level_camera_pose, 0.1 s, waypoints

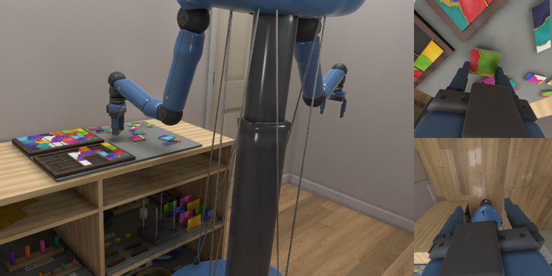R 682 401 1817, 0 100 0, 80 0 -60, 94. L -370 473 1527, 0 100 1, 9 -1 100, 60. Base. Camera 532, 2 30 95, 100 -6 0
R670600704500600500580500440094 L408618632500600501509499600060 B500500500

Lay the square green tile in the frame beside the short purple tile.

R671600704500600500580500440094 L402618611500600500462500592054
